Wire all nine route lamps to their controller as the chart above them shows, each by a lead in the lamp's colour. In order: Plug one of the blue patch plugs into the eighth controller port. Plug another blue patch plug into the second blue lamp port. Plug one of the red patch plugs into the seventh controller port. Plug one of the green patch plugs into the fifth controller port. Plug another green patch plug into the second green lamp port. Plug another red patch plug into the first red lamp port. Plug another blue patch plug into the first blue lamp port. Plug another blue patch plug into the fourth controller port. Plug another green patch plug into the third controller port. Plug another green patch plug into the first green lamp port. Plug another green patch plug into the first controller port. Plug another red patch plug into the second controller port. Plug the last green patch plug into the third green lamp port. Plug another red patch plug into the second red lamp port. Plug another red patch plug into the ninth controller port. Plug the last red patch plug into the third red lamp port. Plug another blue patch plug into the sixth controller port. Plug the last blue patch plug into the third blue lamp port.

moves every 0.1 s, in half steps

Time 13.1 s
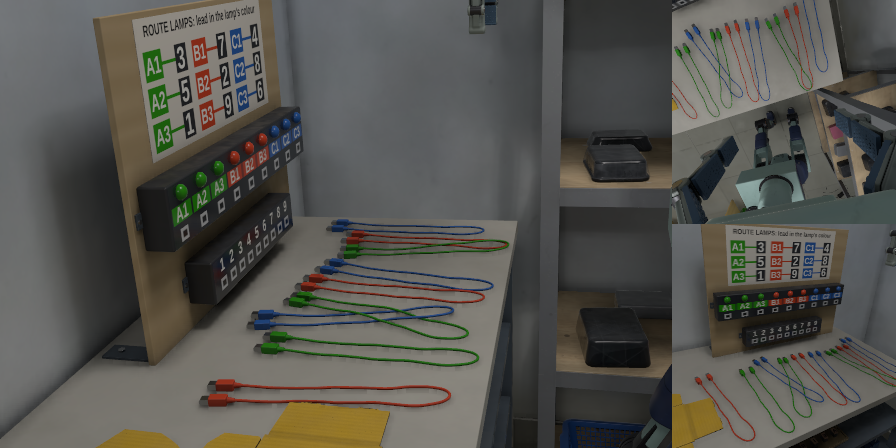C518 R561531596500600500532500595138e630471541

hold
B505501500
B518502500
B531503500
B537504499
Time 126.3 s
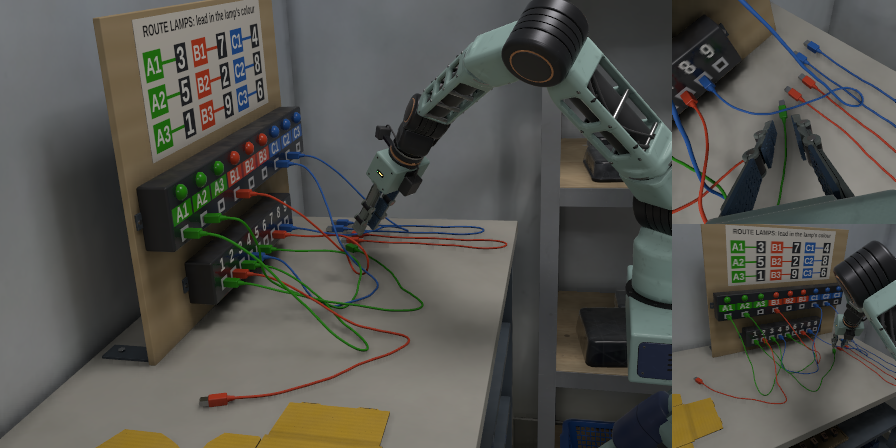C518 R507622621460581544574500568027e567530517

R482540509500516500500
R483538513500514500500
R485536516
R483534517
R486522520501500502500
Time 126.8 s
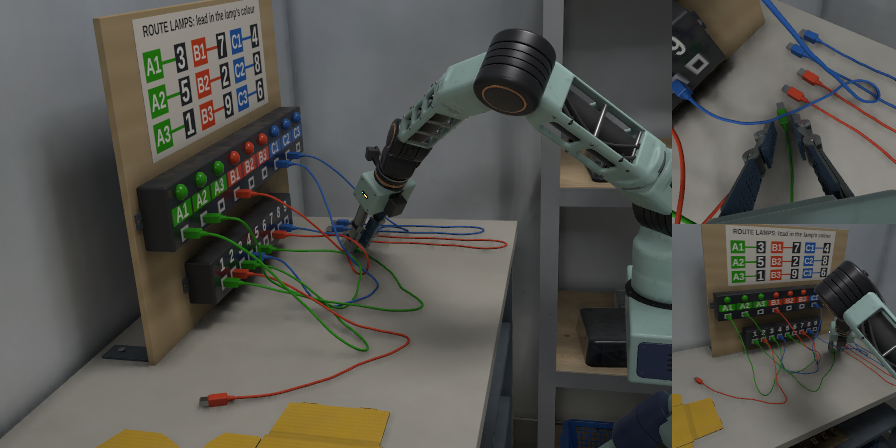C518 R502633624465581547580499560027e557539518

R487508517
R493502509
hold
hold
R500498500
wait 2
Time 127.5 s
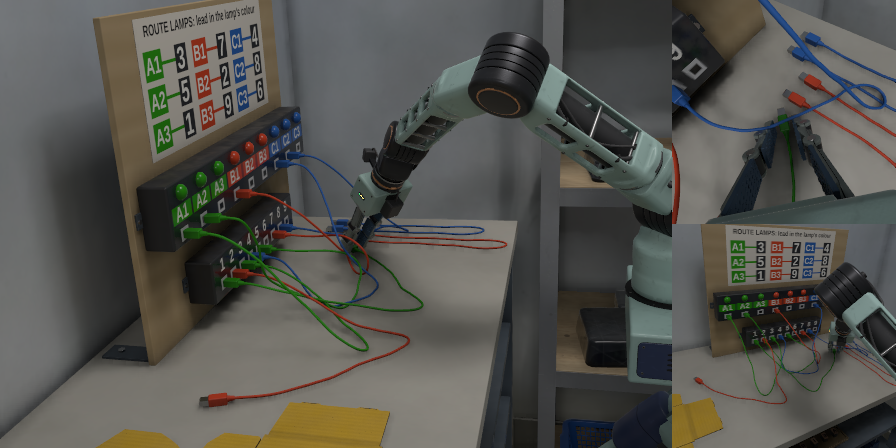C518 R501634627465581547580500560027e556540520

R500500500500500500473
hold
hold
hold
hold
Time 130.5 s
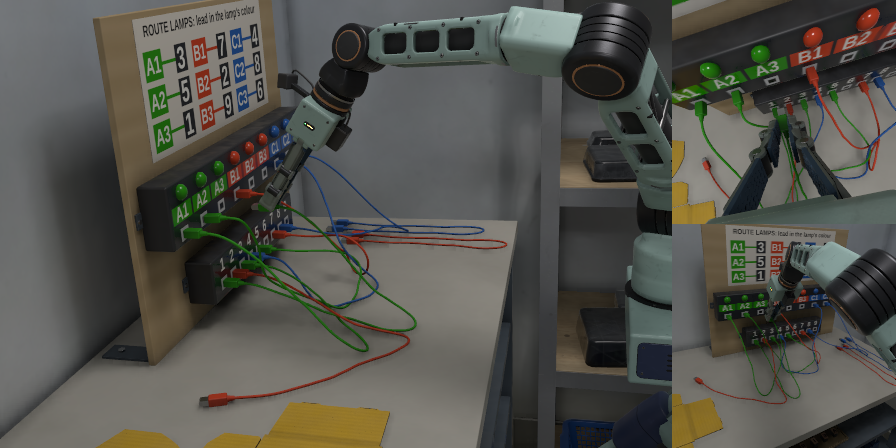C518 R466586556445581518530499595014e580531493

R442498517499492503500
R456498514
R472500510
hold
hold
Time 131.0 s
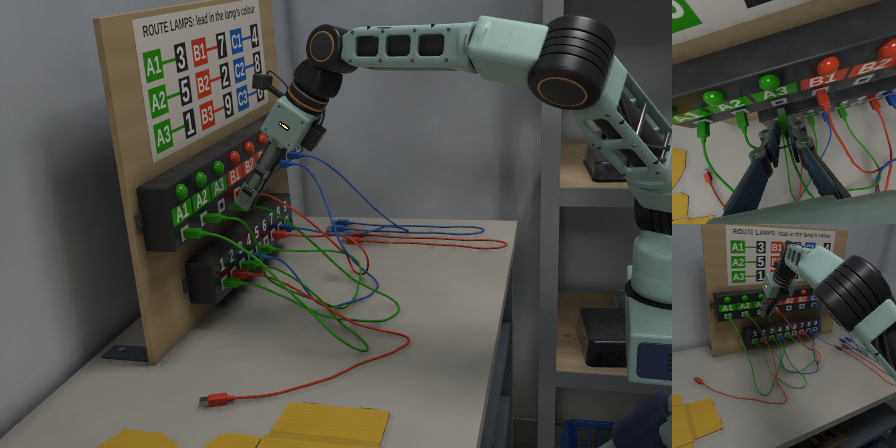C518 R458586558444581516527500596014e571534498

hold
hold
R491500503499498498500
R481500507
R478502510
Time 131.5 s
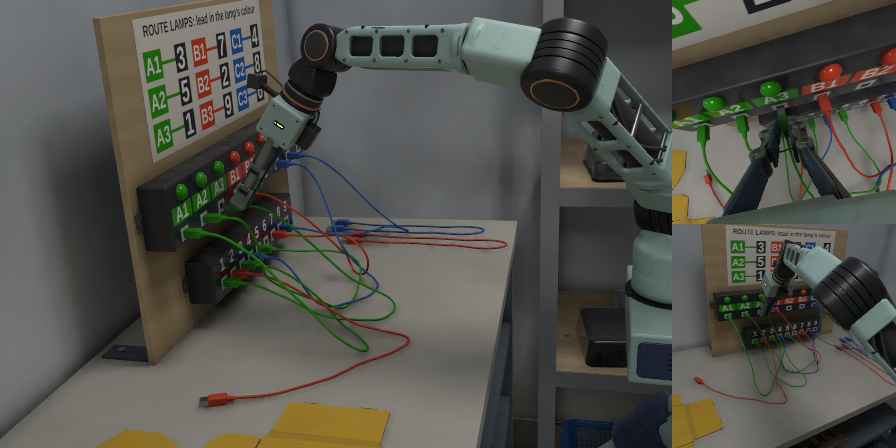C518 R455586559444581516527500596014e569535500

R479500508
R481500505
R475500507
R473500508
R469500509
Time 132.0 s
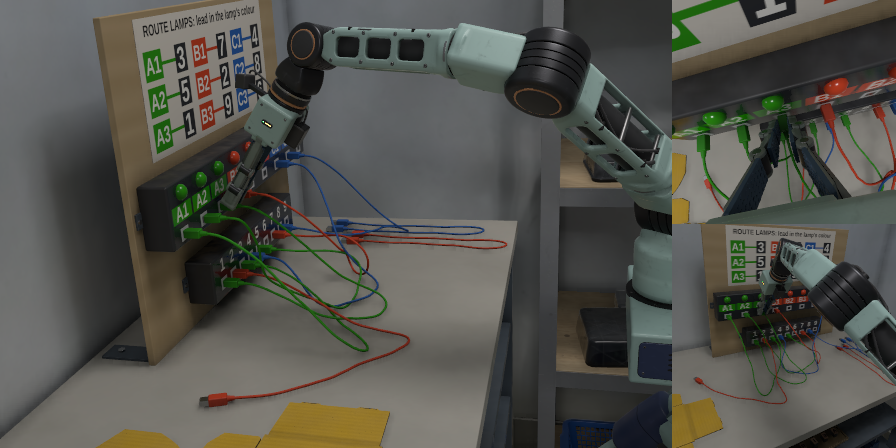C518 R452586560446583515527500596014e564538504

R476500509
R477502508
R487502505
R494502502
R496502501
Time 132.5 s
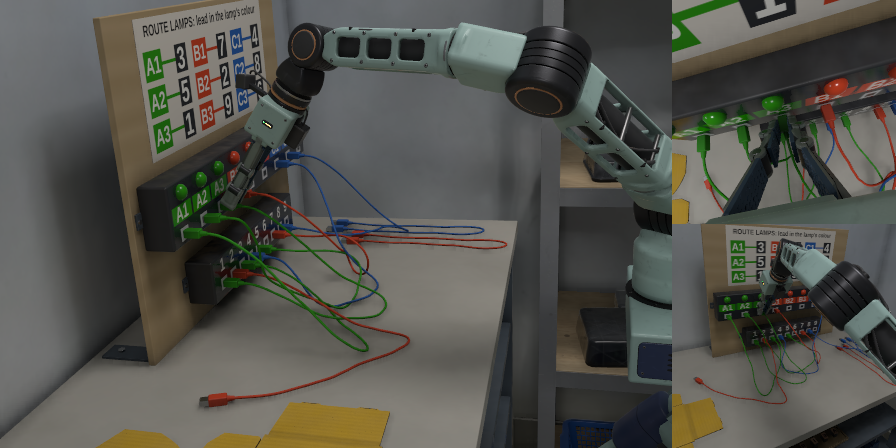C518 R452586560445582515527500596014e564538503

hold
hold
R495500504501500502513
hold
R498502501
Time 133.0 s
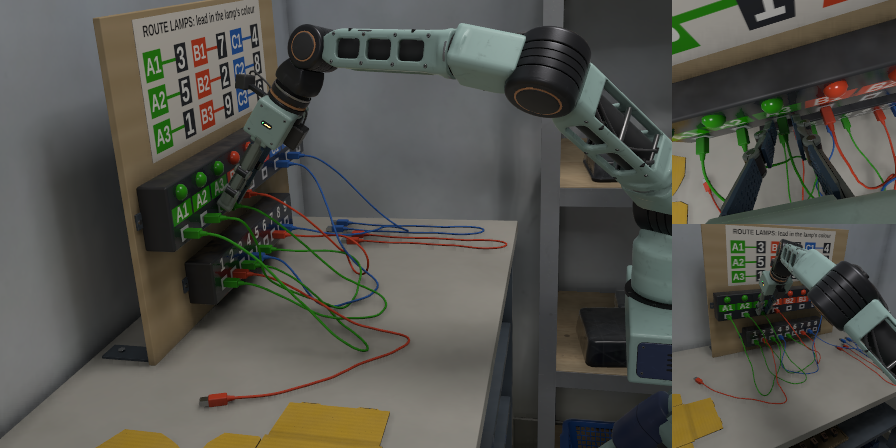C518 R451586561444581516527500596027e565537503

hold
R506490498
R518474496
R528458483501500504500
R532450465503500508500
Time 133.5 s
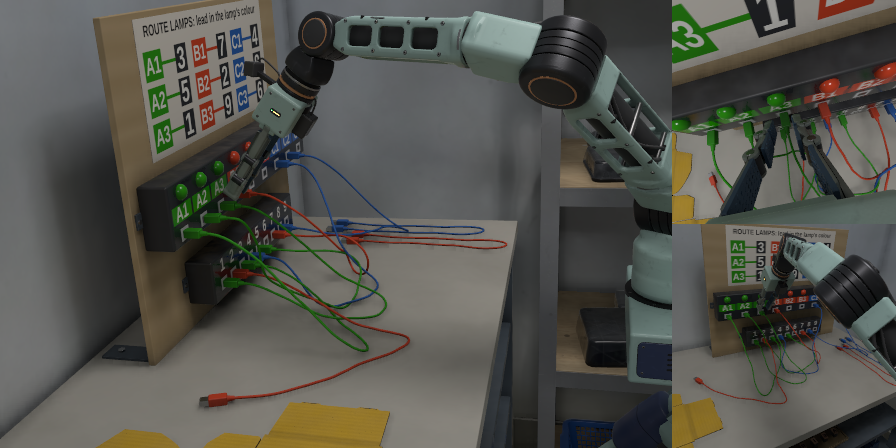C518 R456580558442580516526500596027e569535501

R522462443504500511500
R503486422504502511500
R490506425503502509500
R483516453502500506500
R485514482
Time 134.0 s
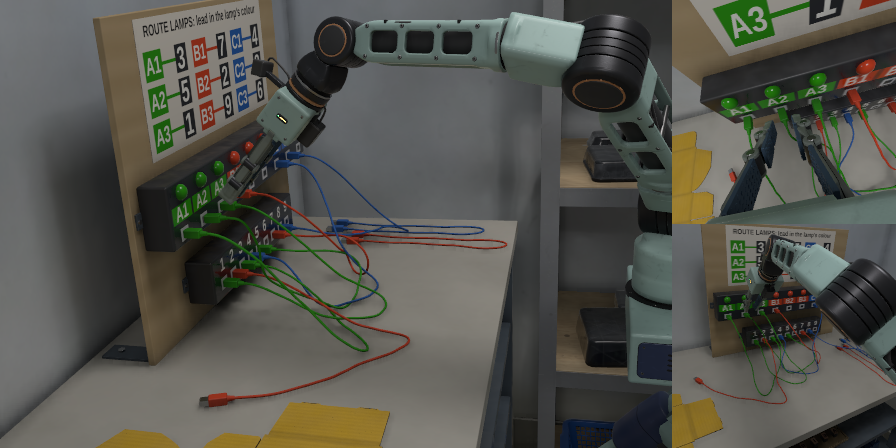C518 R455578542436574519527499596027e578534490

R492508495
hold
hold
hold
R491510503
R481522507
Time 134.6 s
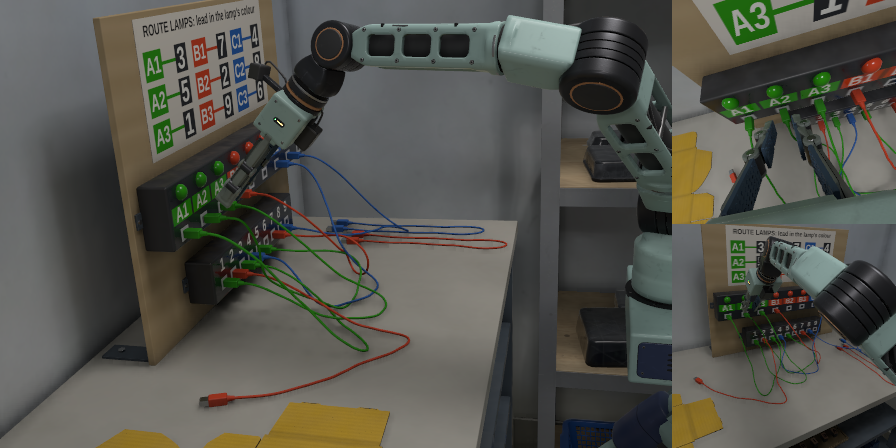C518 R454580542436574518527500596027e577535490

R477528506
R479526506
R479526506501500502500
R481522507
R491512503
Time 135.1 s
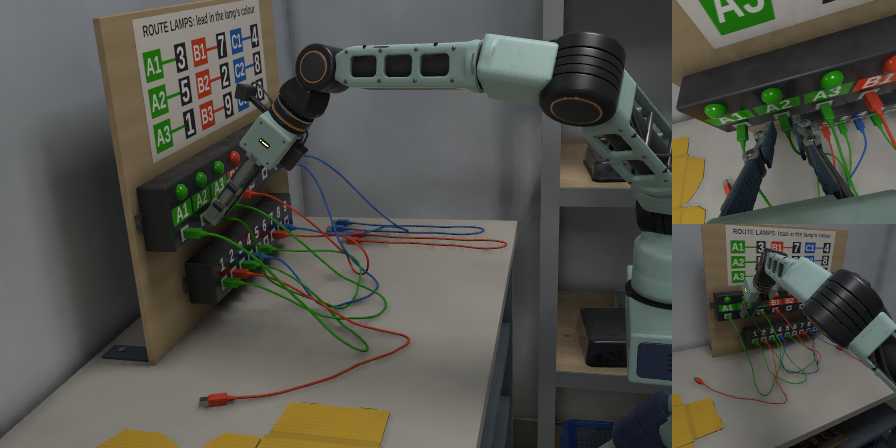C518 R448587543435574519527499596027e572539491

R498502501
hold
hold
R500500500500500500473
hold
hold
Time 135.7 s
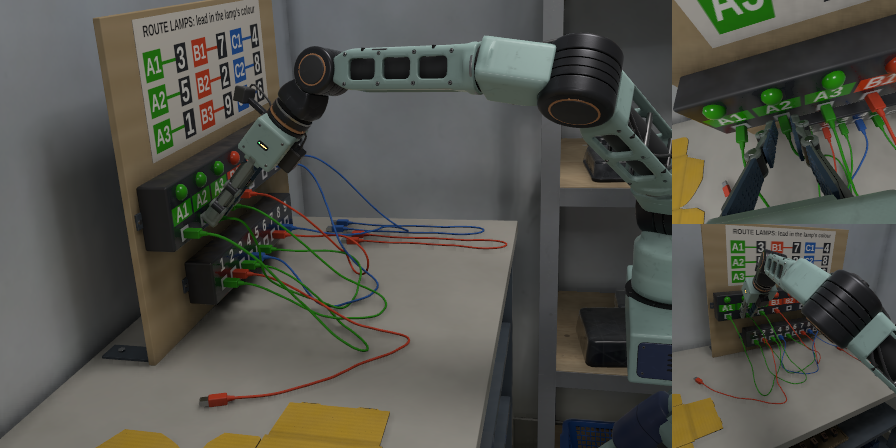C518 R448587543435574519527499596018e571539491

hold
hold
hold
R496500501
R491500503
R483500506
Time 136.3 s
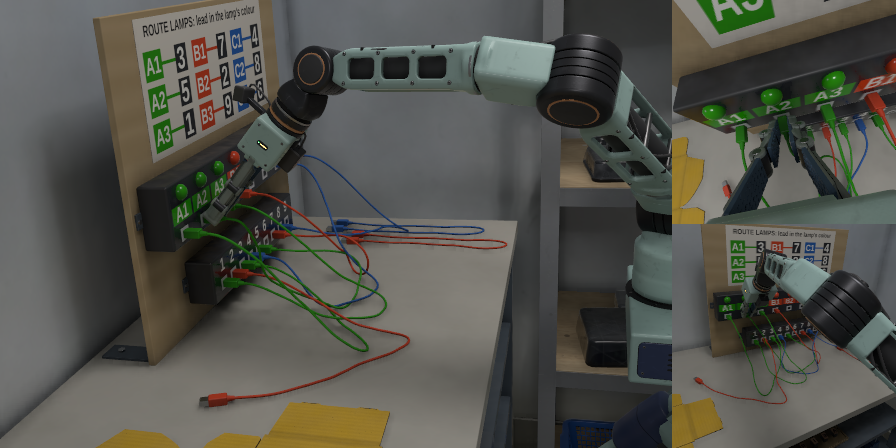C518 R447587544436575518527499596014e571539492

R477500506
R477500506
hold
R482502504
R491502503
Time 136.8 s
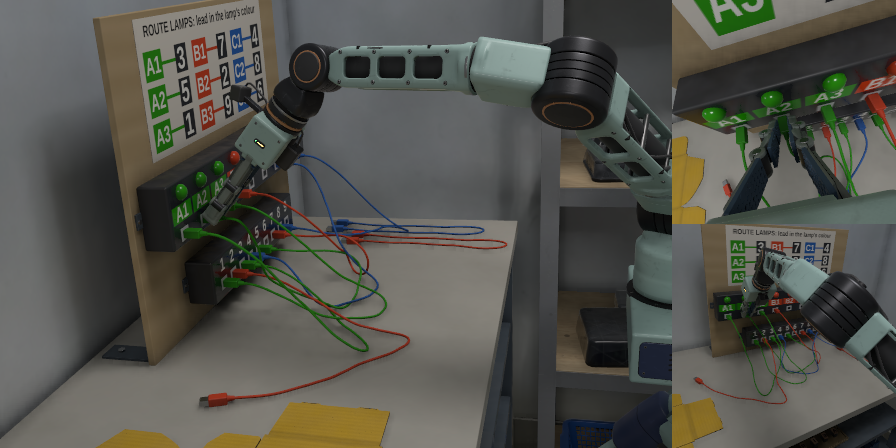C518 R447587544437575518527499596014e569540492

R494502502
hold
hold
R492500503501500502513
hold
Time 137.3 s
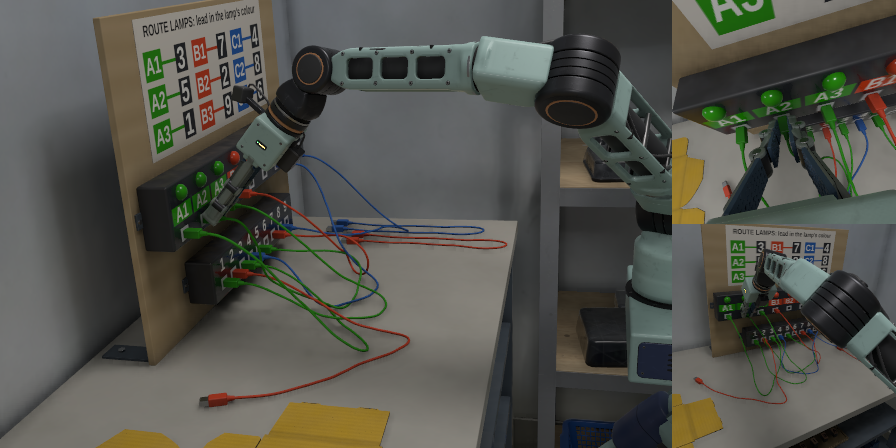C518 R447587544436574518527500596015e570539492

hold
R500502500500500500500
R502498499
R513484495
R527470488
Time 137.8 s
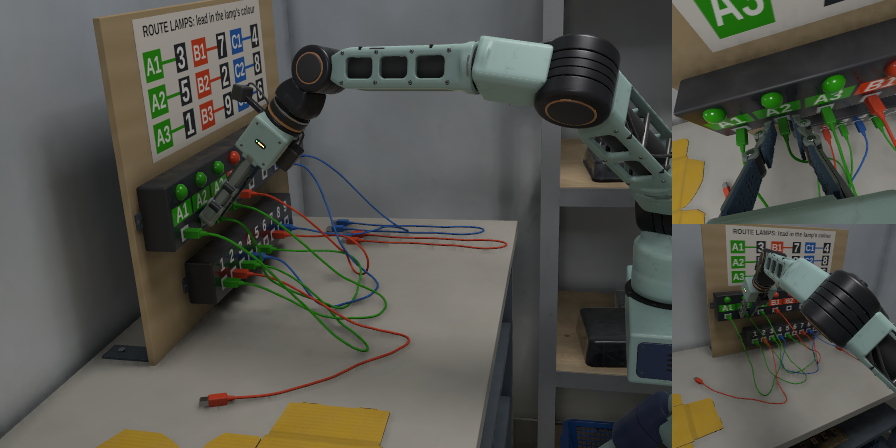C518 R447587544435574519527499596027e571539491

R542464474500494500500e541476483
R545472456500488500500
R541500432500486500500
R532528414499486498500
R526540403499486498500
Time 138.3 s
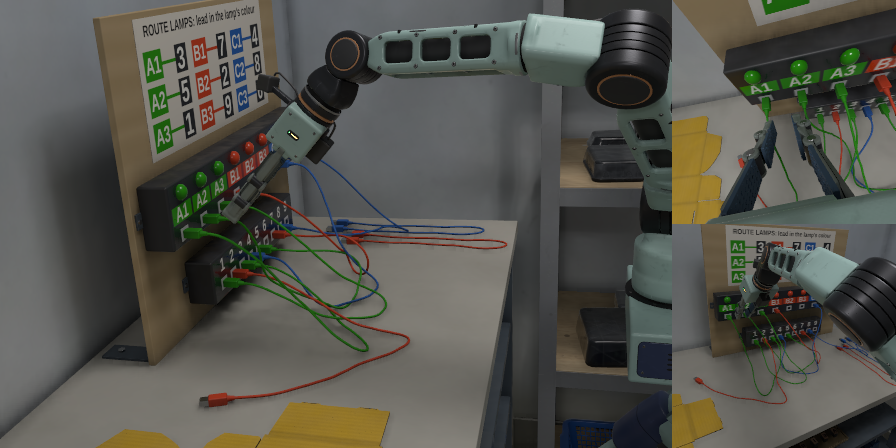C518 R458583529434574512517500599027e585533485

R525540406502486499500
R527540405502486499500
R529542404499486498500
R528544407499486498500
R523548411500484500500
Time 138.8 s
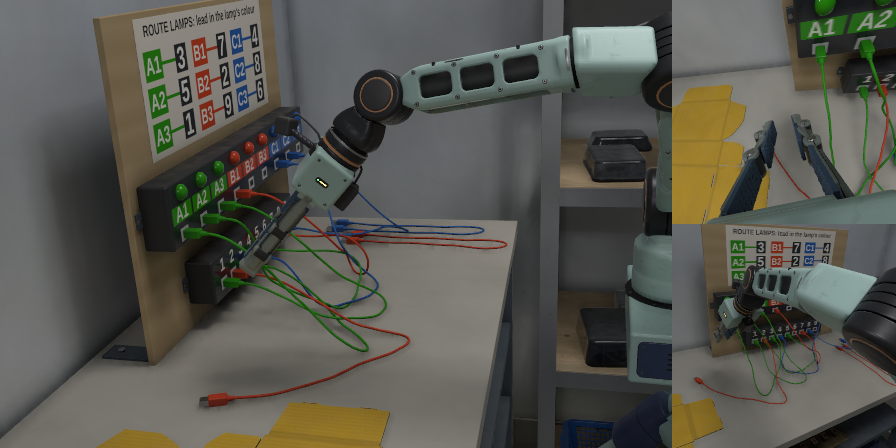C518 R466595503433574503504499600027e597533477

R513564425500484500500e512510487
R500580449499486498500e490510495
R487590471499486498500e469506507
R481590488498486501500e455506517
R480568497498490501500e459510515
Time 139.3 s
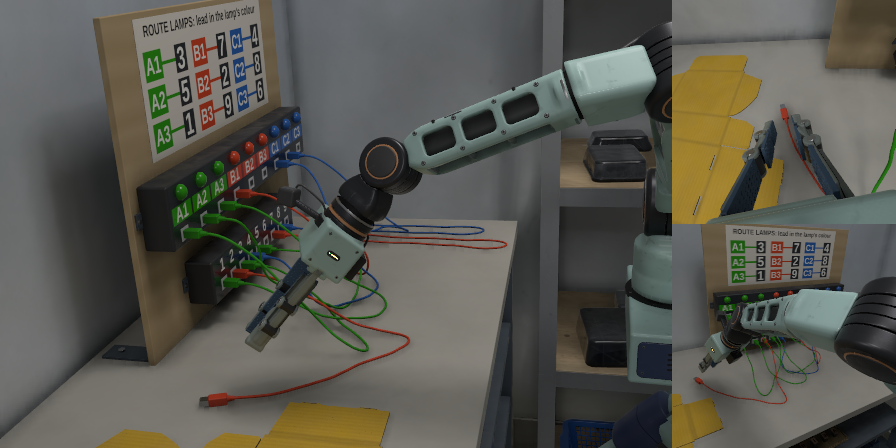C518 R465617490433574494490499600027e593536476

R481544501e467512508
R487520500
hold
hold
hold
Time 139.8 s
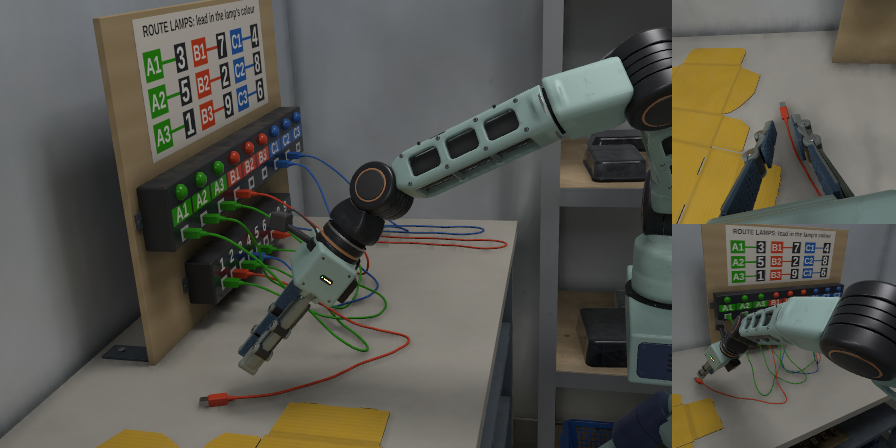C518 R462622490433574493488500599027e589538477

R485520499500498500500
R470538498
R463544499
R467536497500498500500
R471532496
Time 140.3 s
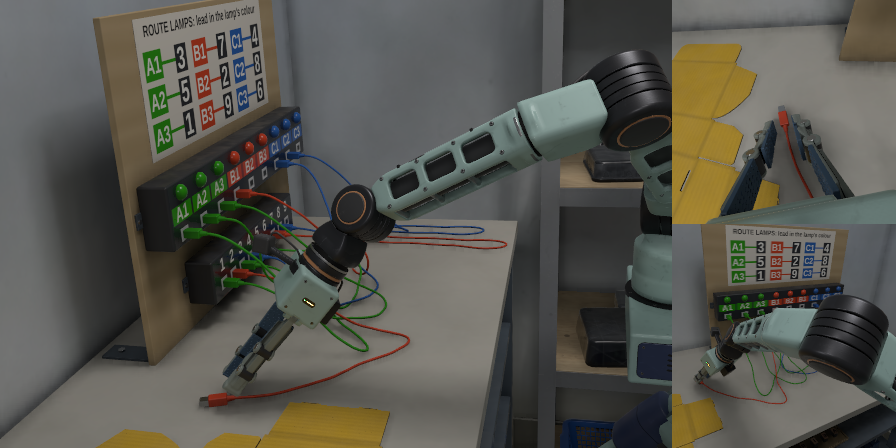C518 R456630489434574492487499599027e581544477

R473528497
R486516497
hold
hold
hold
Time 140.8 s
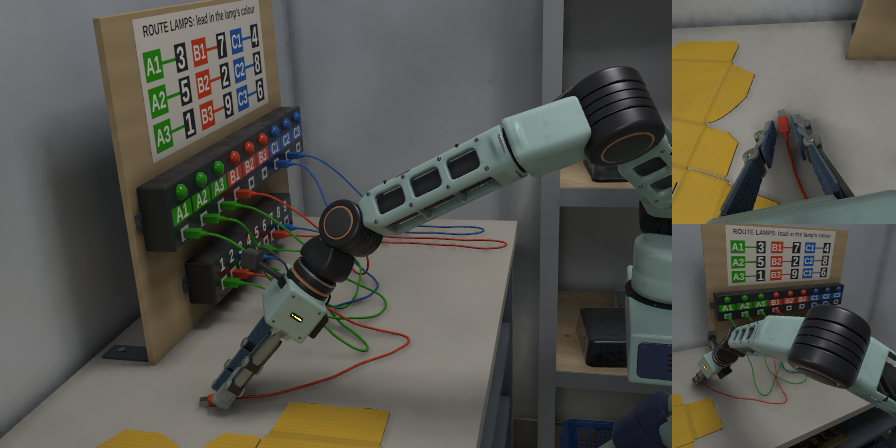C518 R452635489434574492487500599027e577548477

hold
R500500500500500500473
hold
hold
hold
hold
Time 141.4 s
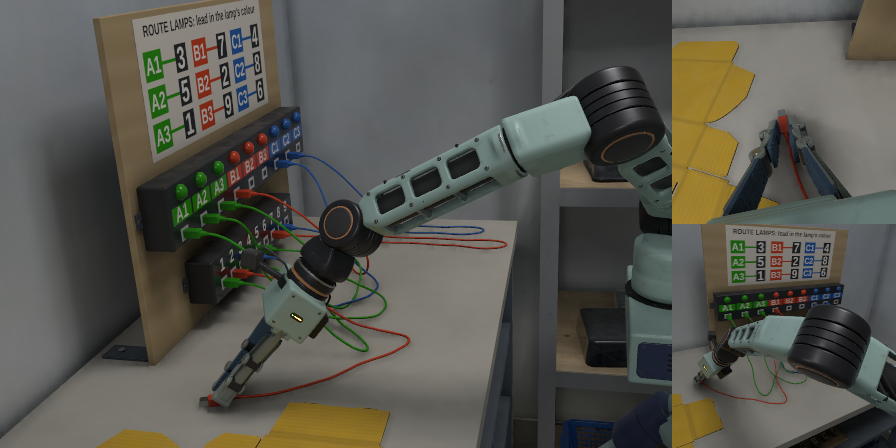C518 R452635489434574491487500599014e577548477

hold
R507490502
R518472502
R524448502500502500500
R522430502500504500500
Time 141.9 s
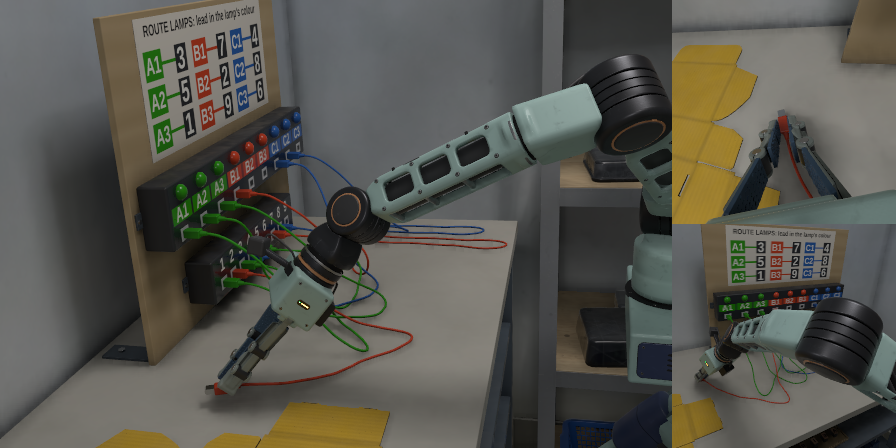C518 R455629489433574492487500599014e581544477

R518414504500506500500
R516402503500508500500
R517396506500508500500
R522398513502508499500
R527408533502508499500
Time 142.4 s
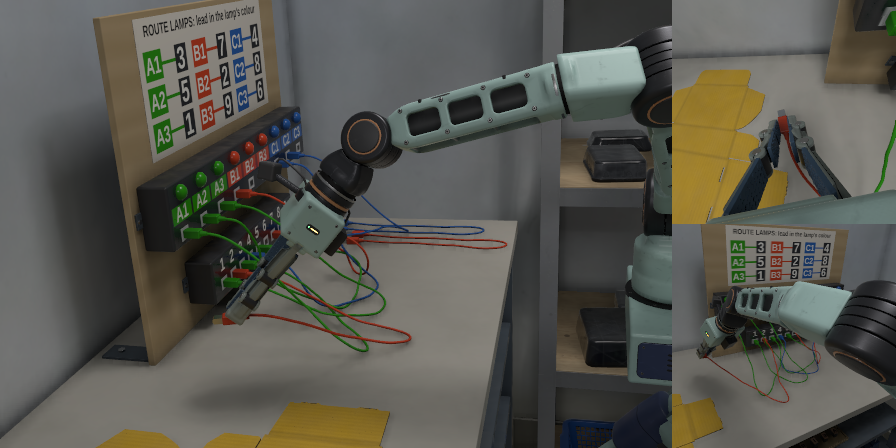C518 R460605490433574495493500600014e593537476

R536424557500510500500
R542448578500510500500
R546472590499508498500
R544488597499508498500
R543494599500508500500
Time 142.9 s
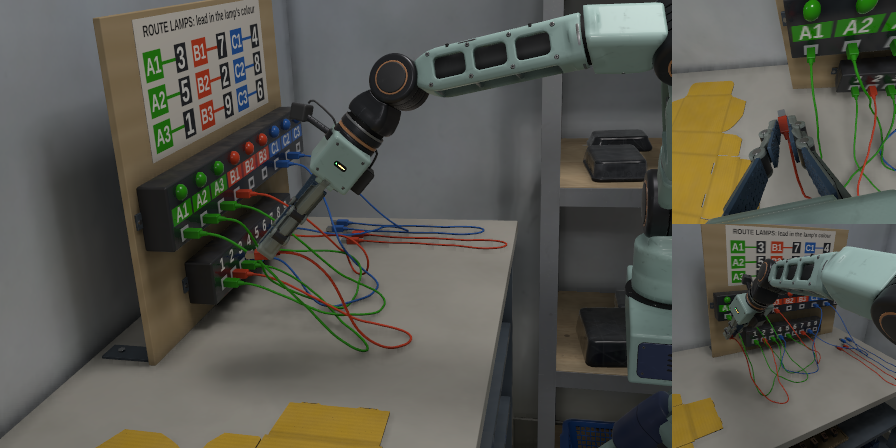C518 R472590512433574501501500600014e601526484

R545496599502508499500e520472531
R546496596502508499500e517476530
R545496599502508499500e515474535
R545496599499508498500
R545496599499508498500
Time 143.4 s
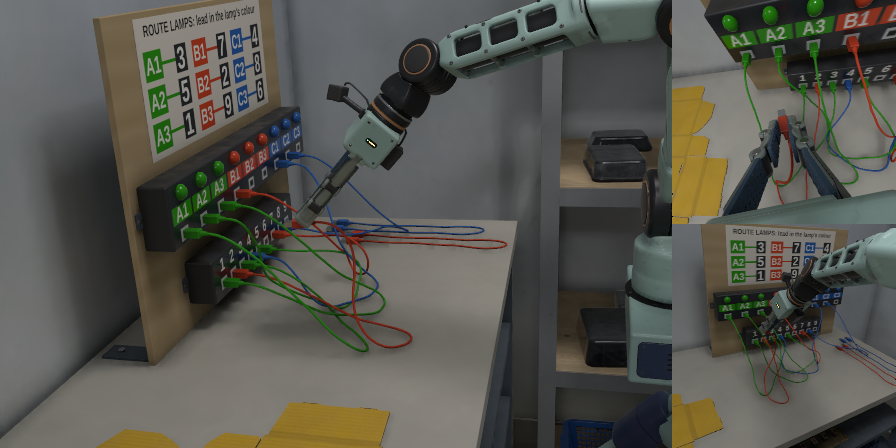C518 R484588539433574506508500600014e607517495

R545496599502510499500
R544496597502510499500e508484533
R544496597500508500500e505486537
R538496599500508500500
R527494603500510500500
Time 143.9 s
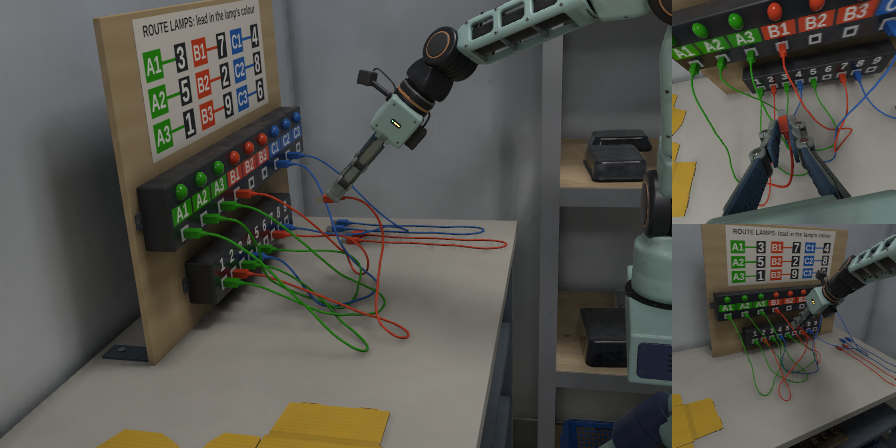C518 R496587566433574511516500599014e610512507

R502496593501510497500
R469498571501508497500
R445496554502508499500e437510525
R427496544503508501500e413526500
R410500533501508502500e397540491
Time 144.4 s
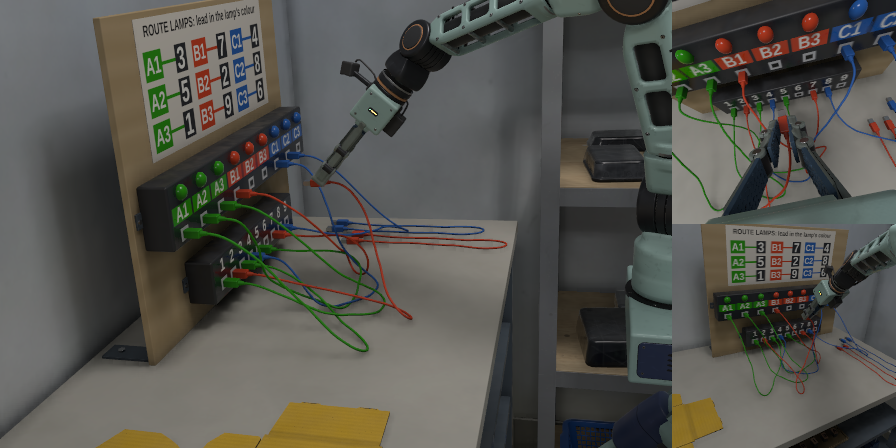C518 R486586586435575516524499597014e595513517

R413504523501506502500
R430502517501504502500
R447500513
R459500509
R474500503
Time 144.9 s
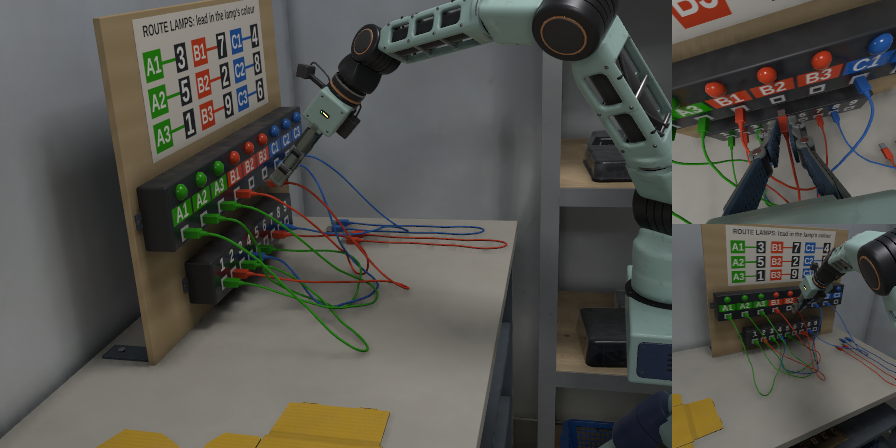C518 R470587591436575518527499596014e576522518

hold
hold
hold
R490502502
R482502502499502498500
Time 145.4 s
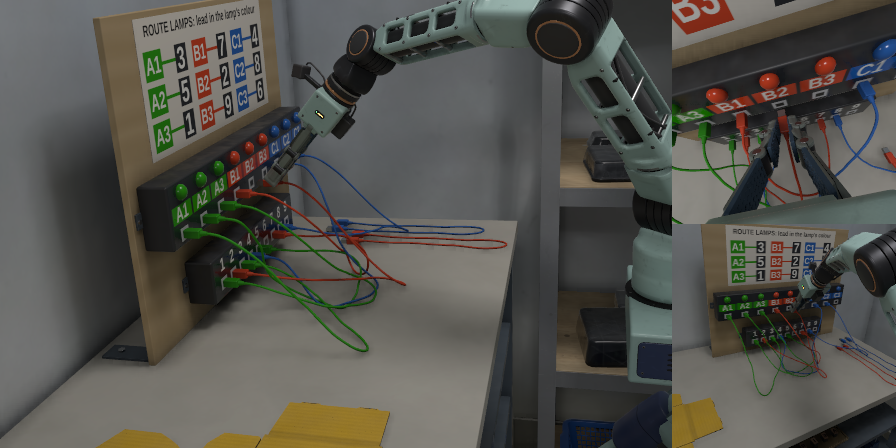C518 R467586591435574518527499596014e575523518

R479502506
R479500506
R479500508
R477500506501500502500
R475500507
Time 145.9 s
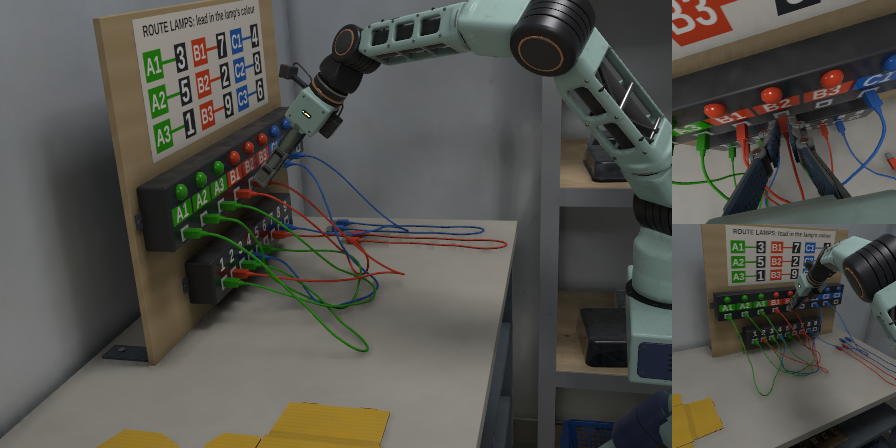C518 R462587592437576518528499596014e570527519

R470500507
R477500506
R479500506
R486502503
R494502500
